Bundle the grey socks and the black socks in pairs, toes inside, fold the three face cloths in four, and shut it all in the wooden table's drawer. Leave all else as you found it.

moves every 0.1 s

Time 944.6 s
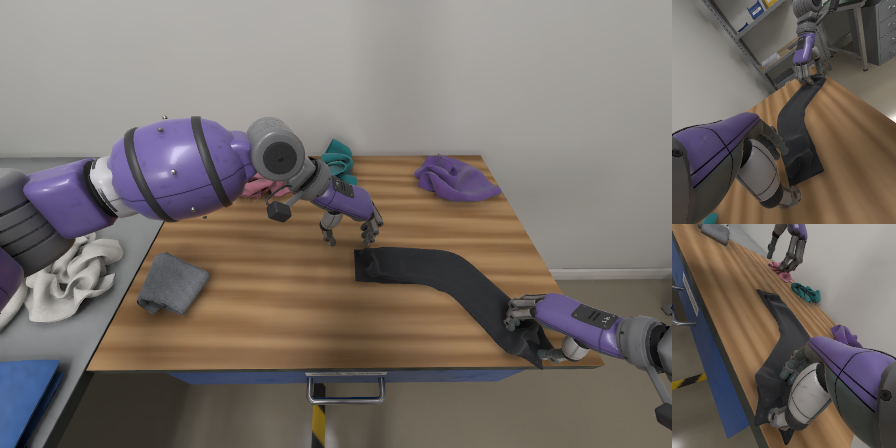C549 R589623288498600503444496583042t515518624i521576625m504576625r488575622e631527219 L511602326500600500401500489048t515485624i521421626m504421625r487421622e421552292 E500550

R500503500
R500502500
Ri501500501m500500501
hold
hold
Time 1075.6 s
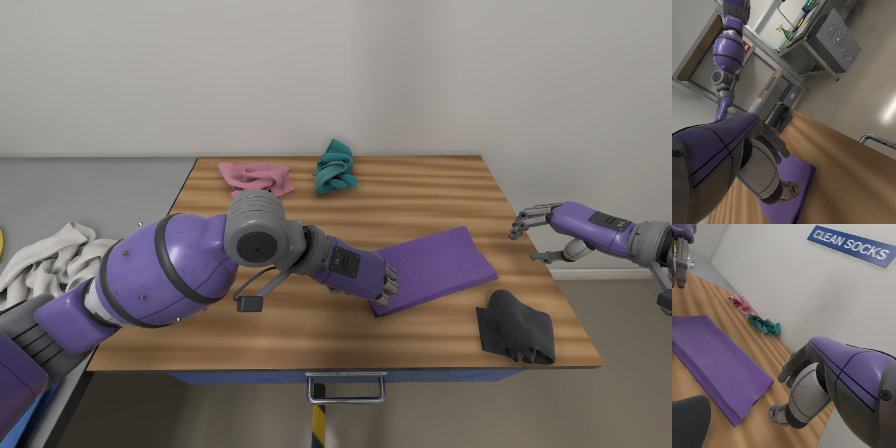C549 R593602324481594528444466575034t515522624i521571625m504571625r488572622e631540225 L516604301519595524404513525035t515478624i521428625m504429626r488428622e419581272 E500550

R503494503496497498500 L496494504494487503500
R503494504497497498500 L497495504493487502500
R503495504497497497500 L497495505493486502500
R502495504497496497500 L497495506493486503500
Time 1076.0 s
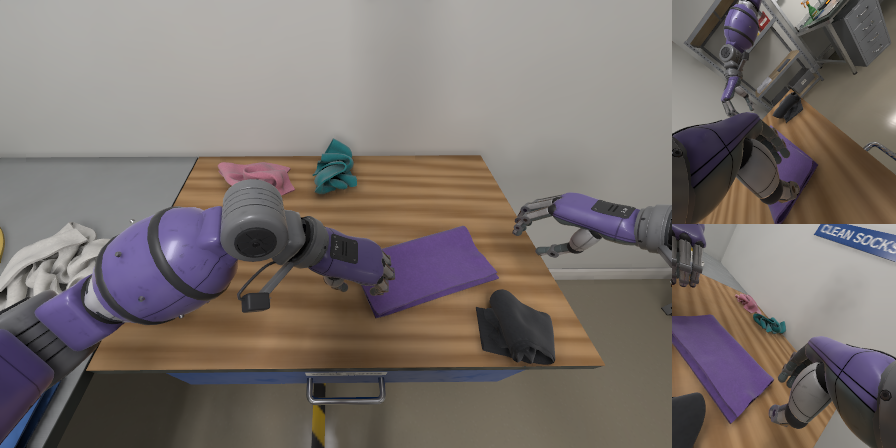C549 R595600325483596522439472574034t515522624i521571625m504571625r488572622e631537229 L514602303511598517401511503035t515478624i521428625m504429626r488428622e419581273 E500550

R502496504497496498500 L497496507494487503500
R502496505497497498500 L498497508493487503500
R501497506497497497500 L498498508493487503500
R501497507497497497500 L499498509493487503500
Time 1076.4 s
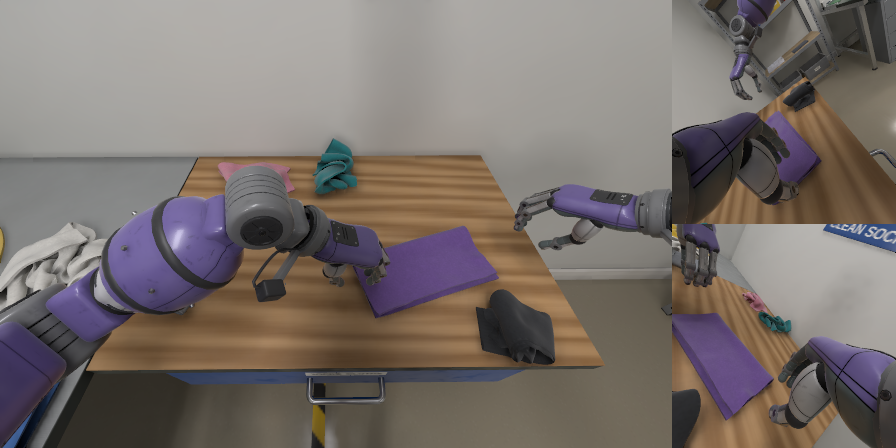C549 R595598327486598517434478572034t515522624i521571625m504571625r488572622e631533234 L513601306504600508402505482035t515478624i521428625m504429626r488428622e422581275 E500550

R501498507497497498500 L500498509494488502500
R501499507497497498500e497492513 L500499509495489502500
R500500505 L500500507496492502500e504497506
R500500504499499499500 L500500505497494502500
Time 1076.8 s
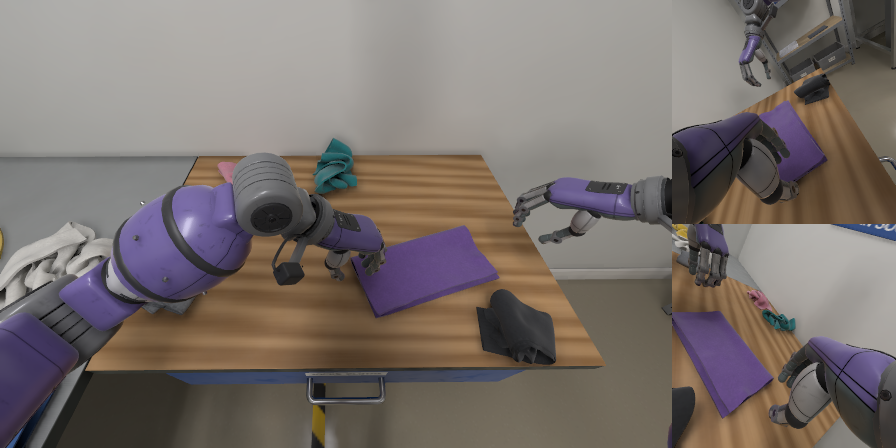C549 R596597329487598513431482570034t515522624i521571625m504571625r488572622e631528240 L513600309501600500405501468035t515478624i521428625m504429626r488428622e425580278 E500550

hold
L500500501500499500500
hold
hold
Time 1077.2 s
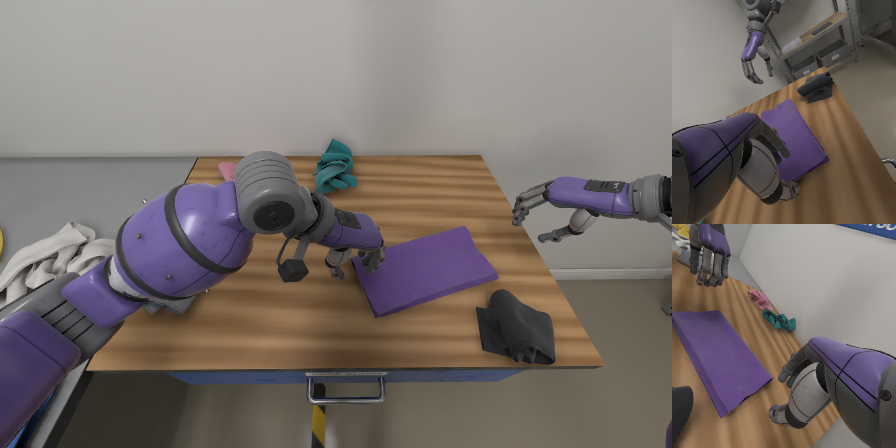C549 R596598330488598513431482570034t515522624i521571625m504571625r488572622e630528241 L513600310500600500406500466035t515478624i521428625m504429626r488428622e425580278 E500550

R495500500499498500500 L498500501
R489500499499496499500 L495500502
R483500499499494498500 L492499504500499500500
R478500498499492498500e499496509 L491499505
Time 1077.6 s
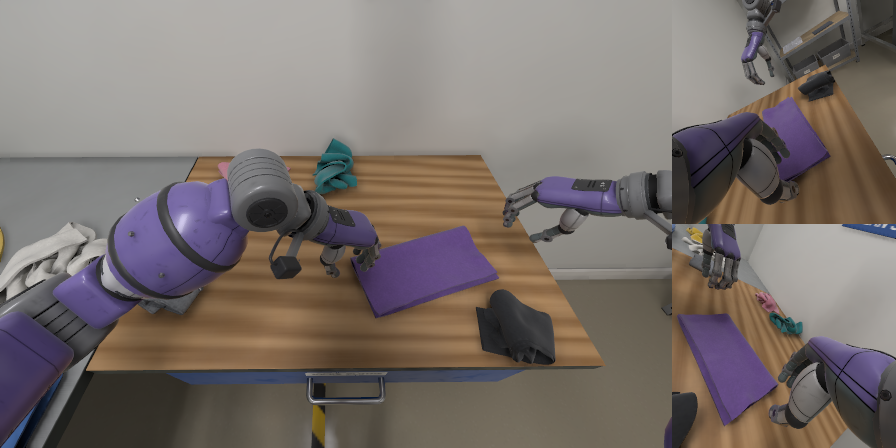C549 R590598329489599511426485565034t515522624i521571625m504571625r488572622e630526244 L510600311500600500406500465035t515478624i521428625m504429626r488428622e424579278 E500550

R475500497499491498500 L489499506500499500500
R473500497499490498500 L487499507500498500500
R471499497499490498500 L487498507500498500500
R472500497499490498500 L487499506500498500500
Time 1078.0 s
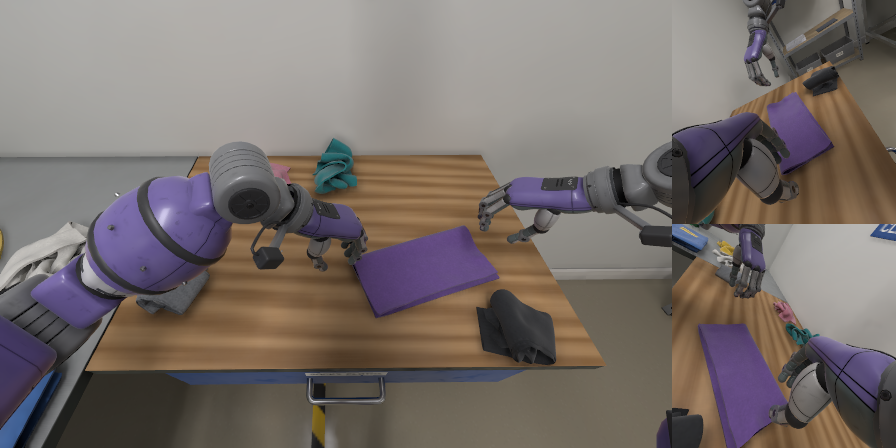C549 R580597328491599508418488555034t515522624i521571625m504571625r488572622e628523250 L506599313500600500407500463035t515478624i521428625m504429626r488428622e420578276 E500550

R473500497499490498500 L487499506
R472500496499490498500 L486499506500499500500
R473500496499490498500 L485499506500498500500
R474500496499490498500 L485498505500498500500
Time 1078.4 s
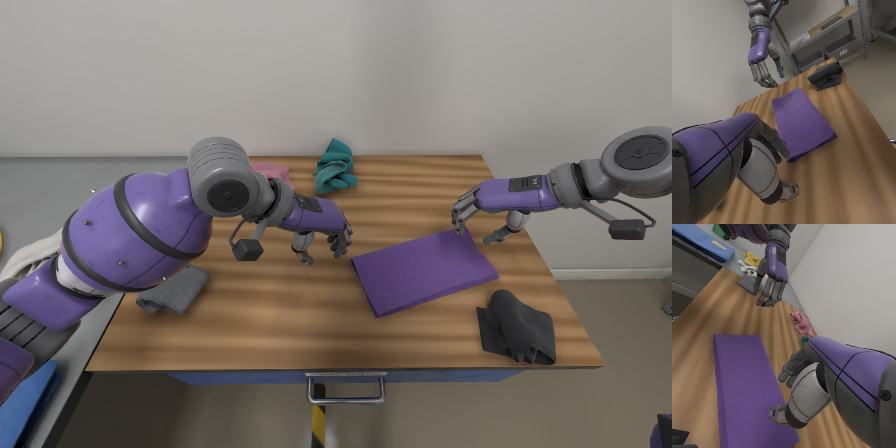C549 R567598326493600505409492540034t515522624i521571625m504571625r488572622e624519258 L498599316500600500408500461035t515478624i521428625m504429626r488428622e416576274 E500550

R474500495499490498500 L486498505500498500500
R474499495499490497500 L486499506
R474500495498490497500 L485499506500499500500
R474500494498490498500 L484499505500498500500
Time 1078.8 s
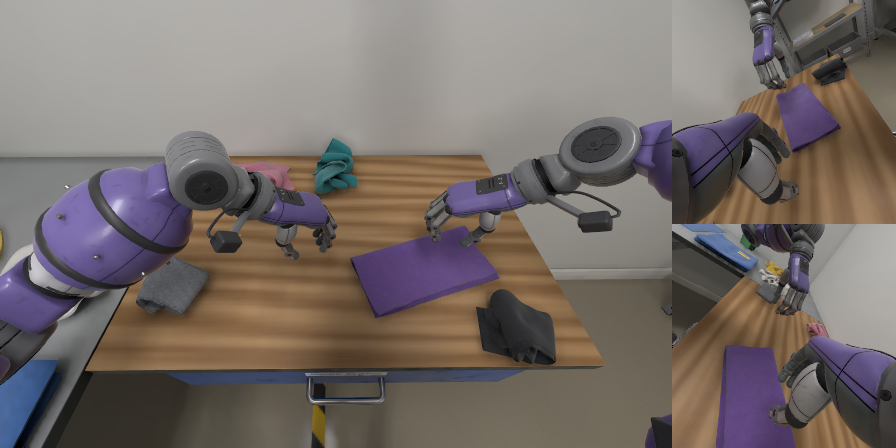C549 R555598324497600502404497526034t515522624i521571625m504571625r488572622e619516266 L492598318500600500409500459035t515478624i521428625m504429626r488428622e411574272 E500550

R474500494499490498500 L484499505500498500500
R474500494499490498500 L484499505500498500500
R474501494499489498500 L483499505500498500500
R474501494500488497500 L482499505500498500500
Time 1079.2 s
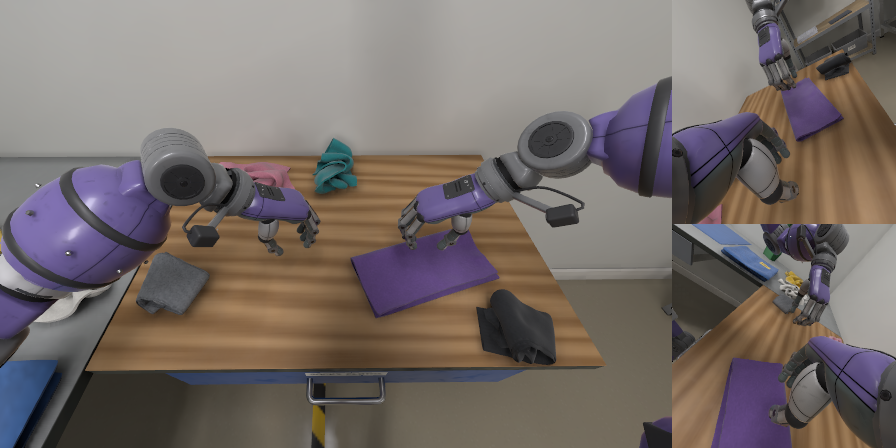C549 R544598321501600500400501510034t515522624i521571625m504571625r488572622e613513274 L485598320500600500410501456035t515478624i521428625m504429626r488428622e407572269 E500550

R473503492500488497500 L480498505500498500500
R471507491500488497500 L479498505500497500500
R471510490500487497500 L478499505500497501500
R472512490500487497500e479506521 L477499505
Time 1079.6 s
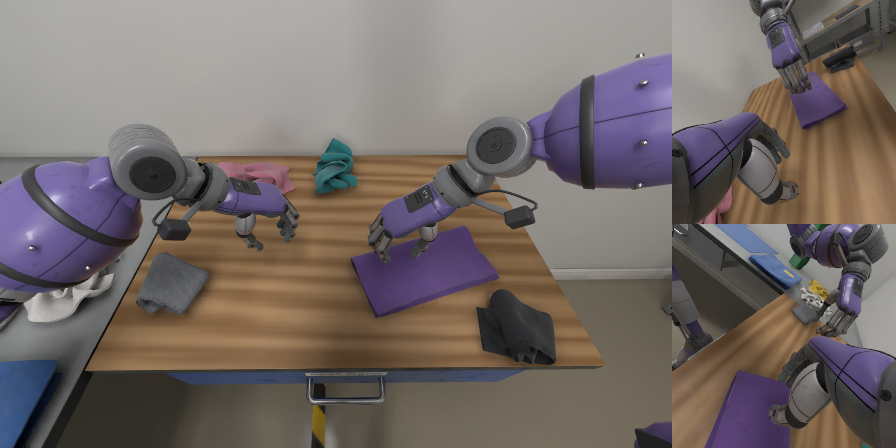C549 R532601317506600501401506491034t515522624i521571625m504571625r488572622e604512284 L475597323500600500412500453035t515478624i521428625m504429626r488428622e402570265 E500550

R475514491500487497500e481510519 L479499504500498500500
R478516492501487498500 L483498504500497500500
R483517494501488498500 L488499502500497500500
R489518496500490498500e488516511 L493500501500498500500
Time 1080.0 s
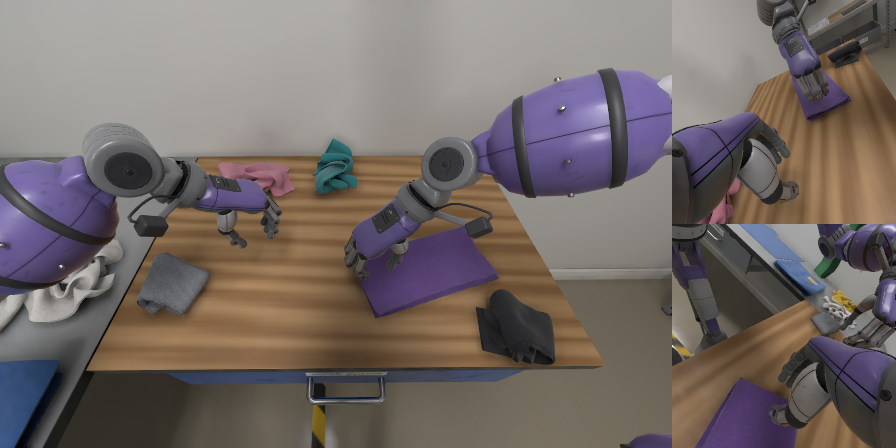C549 R523609314509600503404510472034t515522624i521571625m504571625r488572622e595517291 L469597324500600500414500449035t515478624i521428625m504429626r488428622e398567262 E500550

R495522497500494498500e493521508
R498526499e493519507 L500500501
R499525500e495517505
R499521501e496513503
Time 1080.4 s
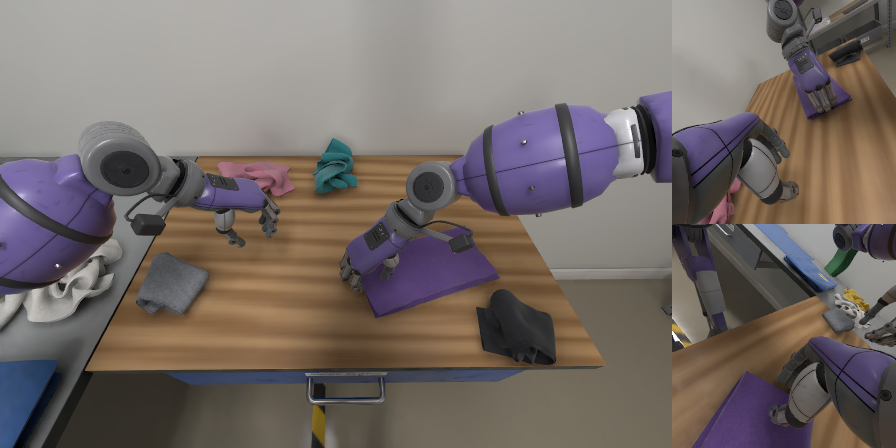C549 R522619313510599503406511469034t515522624i521571625m504571625r488572622e592525294 L468596324500600500414500449035t515478624i521428625m504429626r488428622e398567262 E500550

R500518500e497510502
R500512500e497507502
R500506499e499504501
Re500501500
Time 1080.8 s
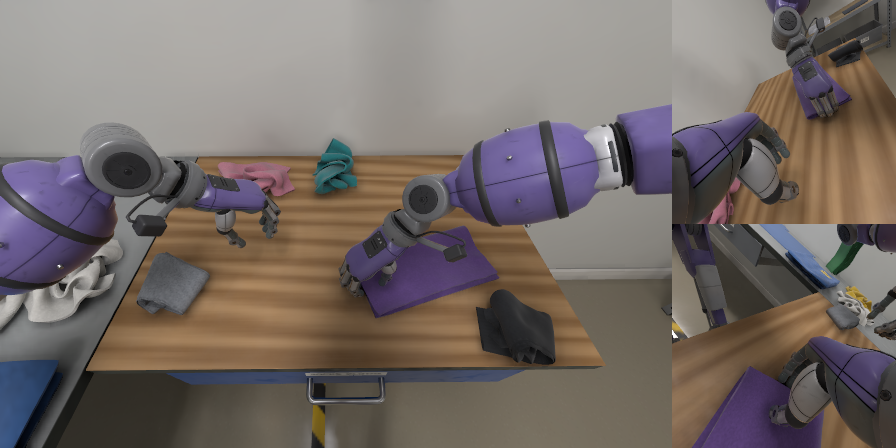C549 R522623313510599503405511469034t515522624i521571625m504571625r488572622e591528295 L468597324500600500414500449035t515478624i521428625m504429626r488428622e398567262 E500550

R501501500
hold
Rt500502500i500497500m500497500r500496500
R501501500t500504500i500495500m500495500r500494500
R502501501i500495500m500495500r500494500
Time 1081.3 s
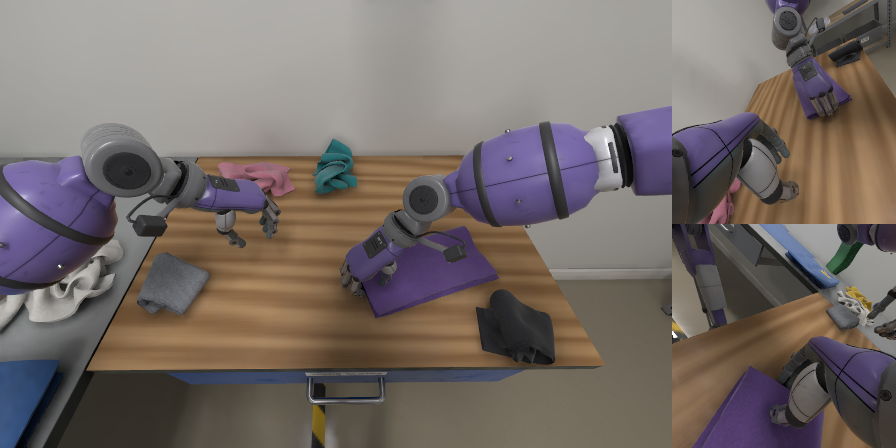C549 R522623313510599503405511469030t515523624i521569625m504569625r488568622e591529295 L468597324500600500414500449035t515478624i521428625m504429626r488428622e398567262 E500550

R503501501t500504500i500495500m500495500r500494499
R503501501t500504500i500495500m500495500r500494499
R503501501t500504500i500494500m500495500r500494500
R503501501t500504500i500494500m500495500
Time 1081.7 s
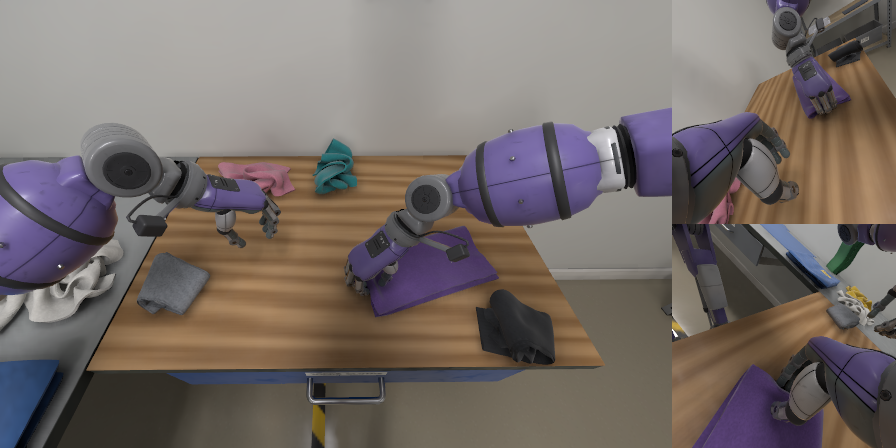C549 R523624314510599503406511469020t515527624i521562626m504562626r488561621e592529295 L468597324500600500414500449035t515478624i521428625m504429626r488428622e398567262 E500550

R503501501t500504500i500494500m500494500r500495500
R503501501t500504500i500494500m500494500r500494500
R503501501t500504500i500494499m500494499r500495500
R503501501t500505500i500493499m500494499r500495500
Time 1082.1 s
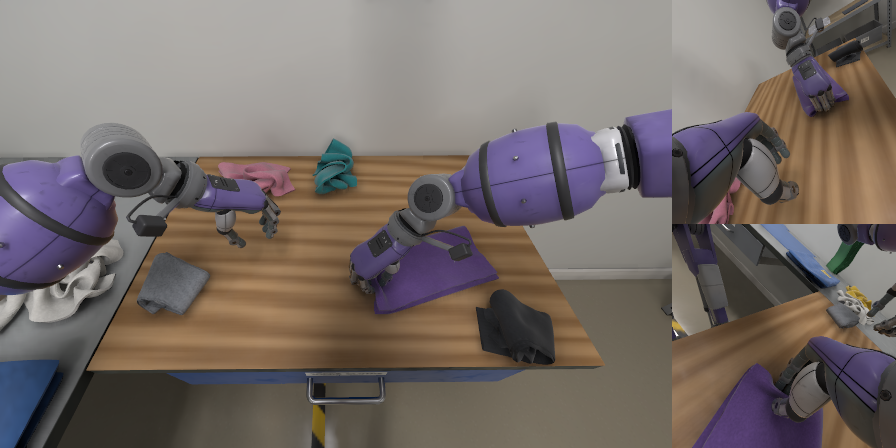C549 R524623314510599503405511469010t515531624i521556626m504556626r488555622e593529294 L468597324500600500414500449035t515478624i521428625m504429626r488428622e398567262 E500550

R503501501t500505500i500493499m500494499r500494500
R503502501t500502500i500493499m500494500r500494500
Ri500497499m500493499 L500500500
Rt500505499i499496499m500495499r500497499
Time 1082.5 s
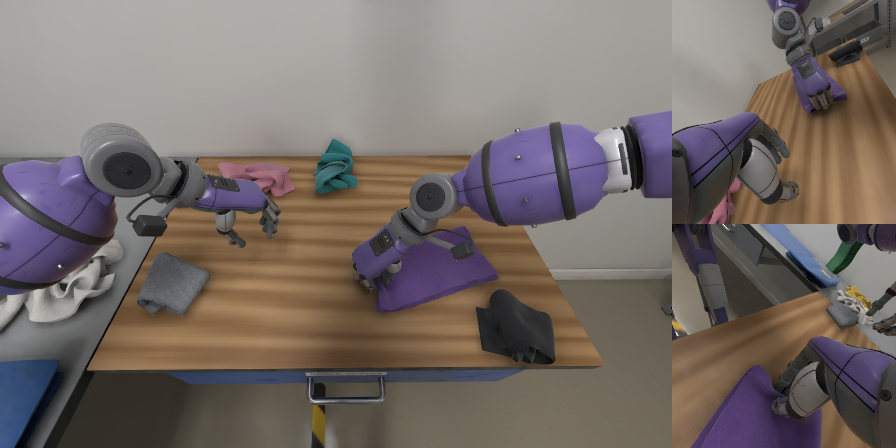C549 R525623314510599504405511469008t515530625i522554626m504552627r487549622e593529294 L468597324500600500414500449035t515478624i521428625m504429626r488428622e398567262 E500550

Rt501516496i499491497m501495497
Rt502527491i498484494m501493495
Rt504534486i498480491m501490494
hold
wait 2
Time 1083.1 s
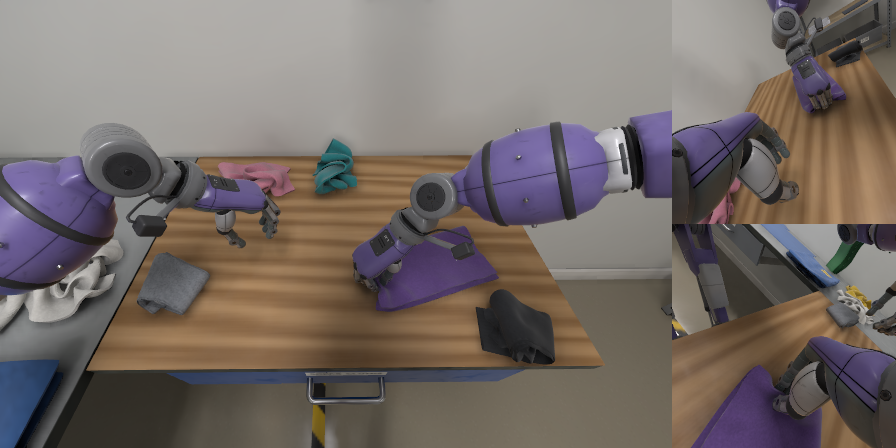C549 R525623314511599504405511469004t515533625i521552626m504552626r487548622e593529294 L468597324500600500414500449035t515478624i521428625m504429626r488428622e398567262 E500550

R501498500500500501500
R502494500499500502500
R503489501499500502500t504532487i498480491m501489494
R505485502499500502500
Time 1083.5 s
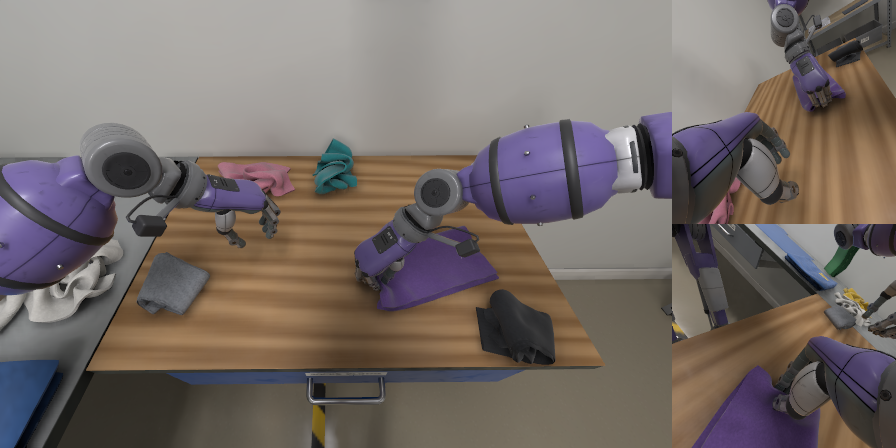C549 R526621314509600503405509469004t515533625i521552626m504553626r487548622e595529293 L468597324500600500414500449035t515478624i521428625m504429626r488428622e398567262 E500550

R506482502499500502500
R506482502499500503500
R507482502499500503500i496480491
R508483503499500503500
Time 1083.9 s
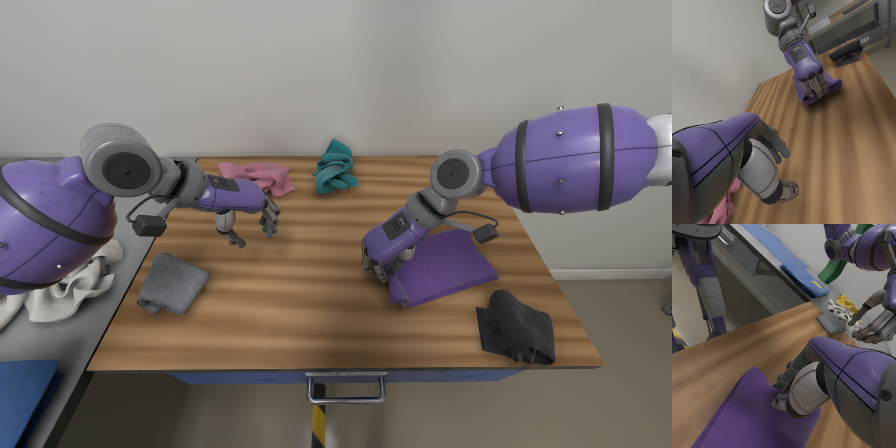C549 R529613315505600502405505469004t516534625i523553626m504553627r487548622e600526289 L468597324500600500414500449035t515478624i521428625m504429626r488428622e398567262 E500550

R509483503499500503500
R510485503499500502500
R511485504499500502500
R513485504499500502500
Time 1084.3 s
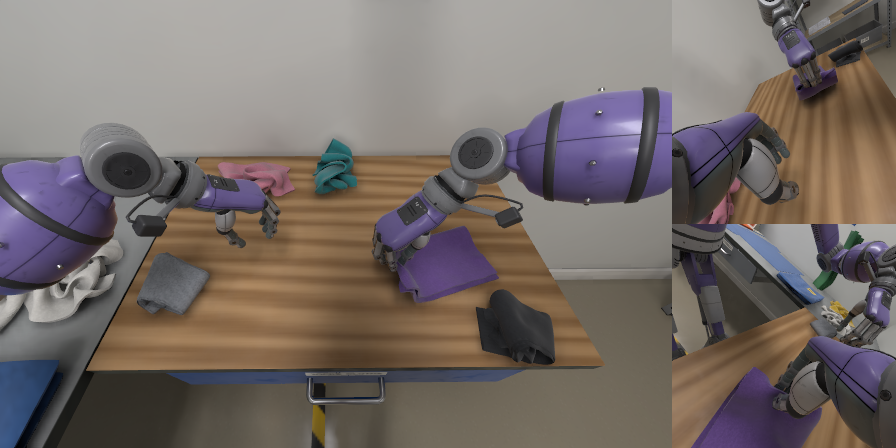C549 R533606317501600500405501469004t515534625i521553626m504553627r487548622e605525286 L468597324500600500414500449035t515478624i521428625m504429626r488428622e398567262 E500550

R514486504499500503500
R515487505499500503500
R516488505499500502500
R516488505499500502500
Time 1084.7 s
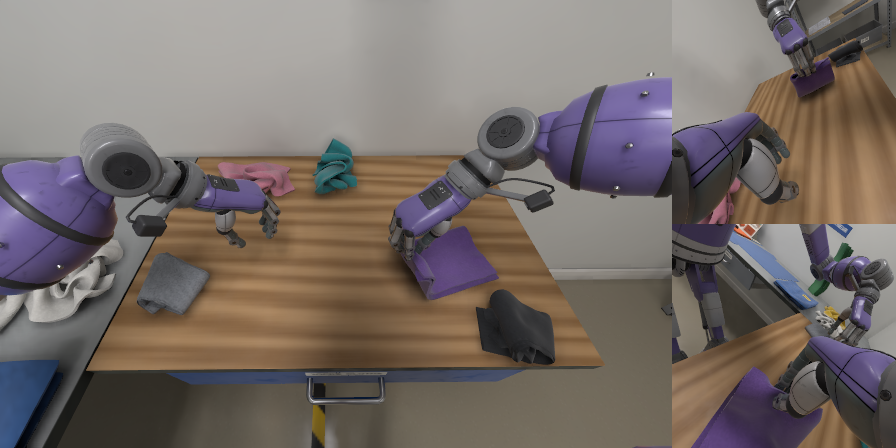C549 R539600319497600499405497469004t515534625i521553626m504553627r487548622e609524281 L468597324500600500414500449035t515478624i521428625m504429626r488428622e398567262 E500550

R516489505499500502500
R515491505499500502500
R512494504
R508496503500500501500m501487494
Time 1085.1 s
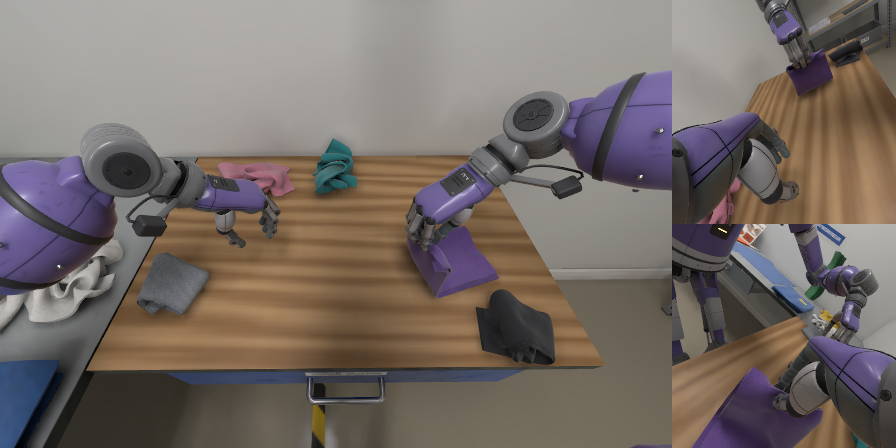C549 R545596321494600498405494469004t515535625i521553627m504553627r487548622e612524278 L468597324500600500414500449035t515478624i521428625m504429626r488428622e398567262 E500550

R504498502
hold
R500500500
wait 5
R503501501
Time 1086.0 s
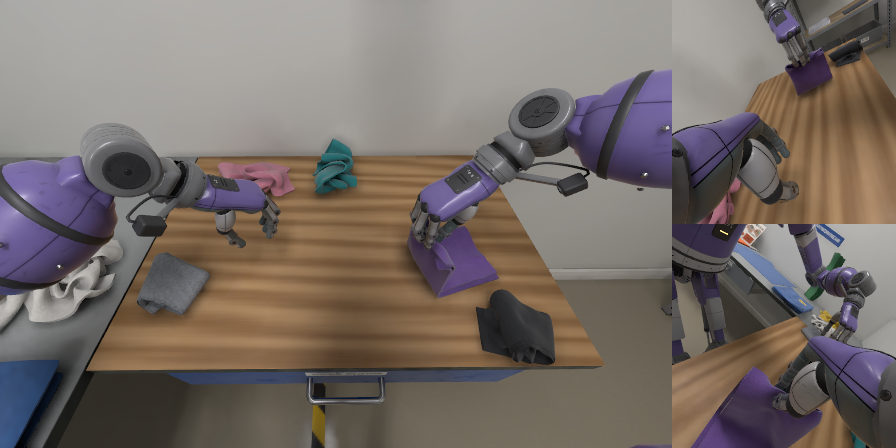C549 R546595321493600498405493469004t516535625i521553627m506554627r487547622e612524278 L468597324500600500414500449035t515478624i521428625m504429626r488428622e398567262 E500550

R506502502
R510503503499500501500
R512504504499500502500
R514505504
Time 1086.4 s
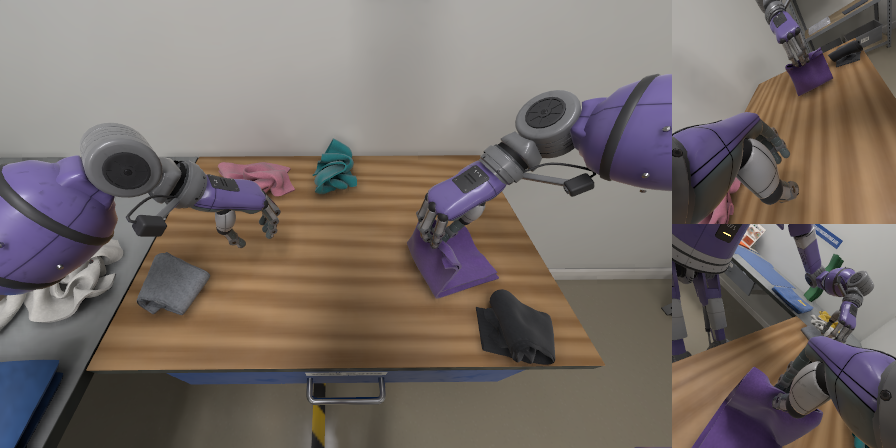C549 R550597323492600497405491469004t516535625i521553627m506554627r487547622e613526277 L468597324500600500414500449035t515478624i521428625m504429626r488428622e398567262 E500550

R515507504500500501500
R515507505499500502500
R515508505
R514509504500500501500
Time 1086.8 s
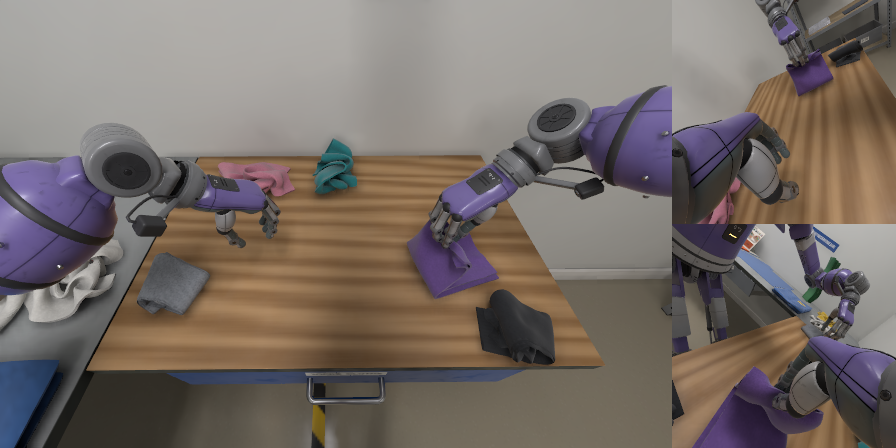C549 R557600325489599496405489469004t516535625i521553627m507554627r487547622e614528277 L468597324500600500414500449035t515478624i521428625m504429626r488428622e398567262 E500550

R513509504500500501500
R513510504499500502500
R513510505
R512511504500500501500
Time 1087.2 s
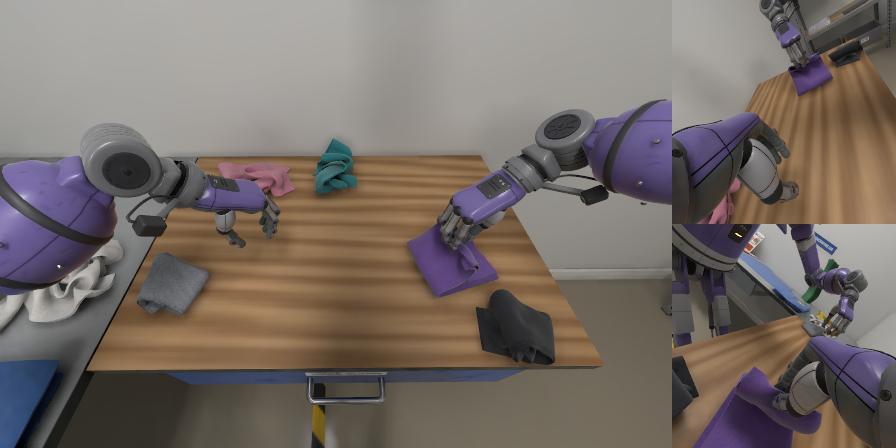C549 R562604326487599496406486470004t516535625i521554627m507554627r487547622e614531277 L468597324500600500414500449035t515478624i521428625m504429626r488428622e398567262 E500550

R512512504500500502500
R511513503
R511513504499500501500
R511513504499500501500
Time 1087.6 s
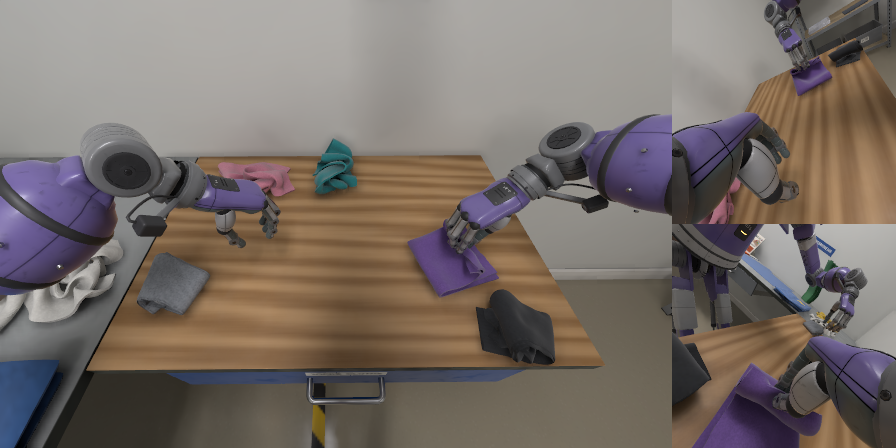C549 R567609328485599495406484470003t516535625i521553627m507554627r487547622e612535278 L468597324500600500414500449035t515478624i521428625m504429626r488428622e398567262 E500550

R510513503
R510514503
R509514503
R508513503
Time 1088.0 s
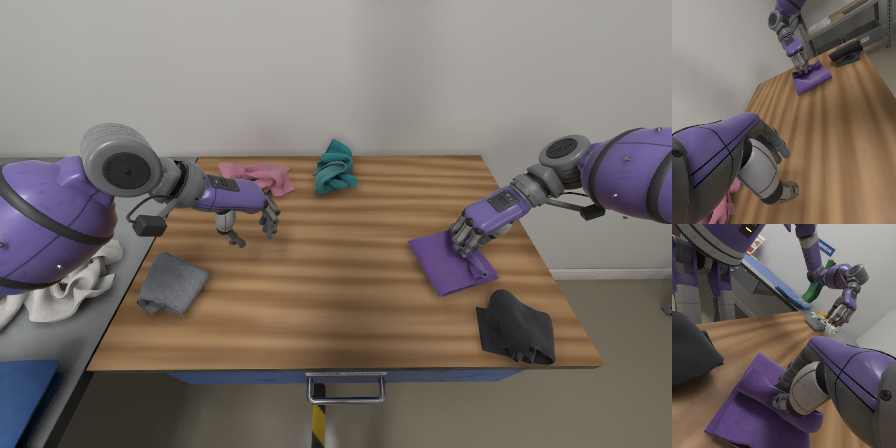C549 R572615329484599494406483470003t516535625i521553627m507553627r487547621e610538280 L468597324500600500414500449035t515478624i521428625m504429626r488428622e398567262 E500550

R507511502
R506509502
R505507502
hold
